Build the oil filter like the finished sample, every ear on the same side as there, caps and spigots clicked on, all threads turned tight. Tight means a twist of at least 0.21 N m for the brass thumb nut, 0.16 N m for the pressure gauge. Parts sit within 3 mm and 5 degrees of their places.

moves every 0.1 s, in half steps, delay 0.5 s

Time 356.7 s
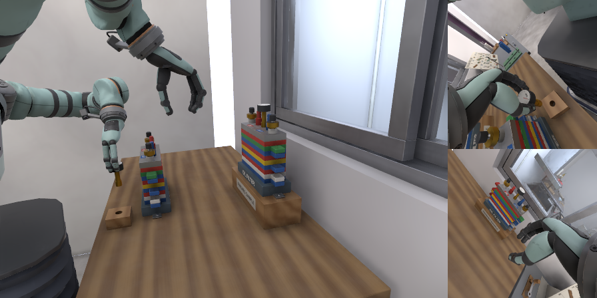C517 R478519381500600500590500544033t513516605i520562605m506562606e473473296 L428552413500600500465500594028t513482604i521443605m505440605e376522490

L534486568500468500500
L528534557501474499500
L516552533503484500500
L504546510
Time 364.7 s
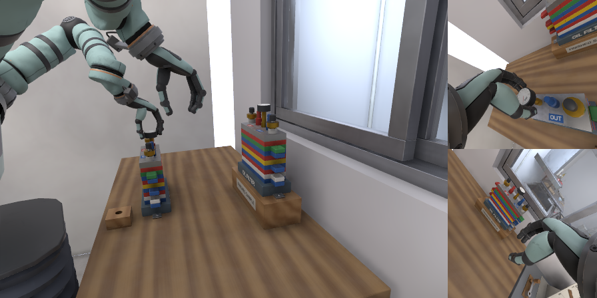C517 R478520380500600500590500544033t513516605i520562605m506562606e473473296 L443544440500600500462500408044t512489604i520432605m506432606e389470470

L497498500500392500500e525544503
L497498500500392500500
L496498501500392500500
L496498501500392500500
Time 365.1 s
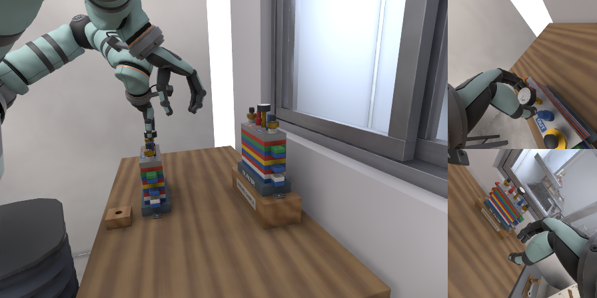C517 R478520380500600500590500544033t513516605i520562605m506562606e473473296 L443544440500600500543500410044t512489604i520432605m506432606e400472461

L496498501500392500500
L496498501500392500500
L496500501499392499500
L496500501500390500500e450586561
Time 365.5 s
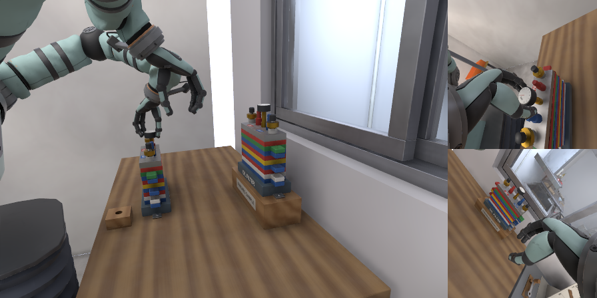C517 R478520380500600500590500544033t513516605i520562605m506562606e473473296 L443544440500600500596500472044t512489604i520432605m506432606e404482464

L497498500500390500500
L497498500501392499500
L497498500500390500500
L497498497499390499500
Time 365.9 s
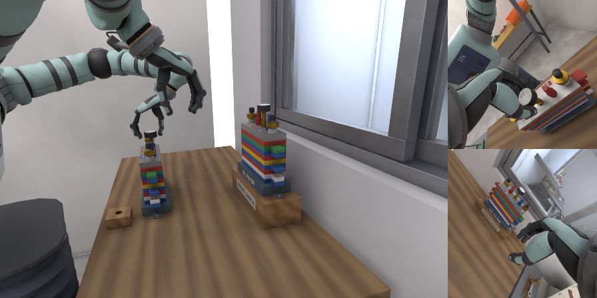C517 R478520380500600500590500544033t513516605i520562605m506562606e473473296 L443544440500600500586500551044t512489604i520432605m506432606e398497476

L497498497500390497500
L499498499500390497500
L499496499499392499500
L497496497499398499500t500497500i500503500m500503499e458510511
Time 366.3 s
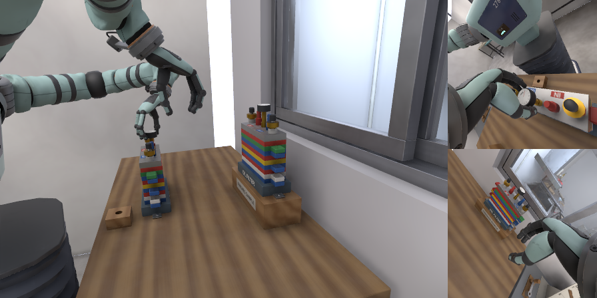C517 R478520380500600500590500544033t513516605i520562605m506562606e473473296 L443545441500600500520500598044t512489604i520432605m506432606e384513487

L499496496499426499500t500495500i500505500m500506499
L500498497499456499500i500505500m500505500
L500498497500476500500t500496500i500505500m500504500
L499498499500488500500t500496500i500505500m500504500
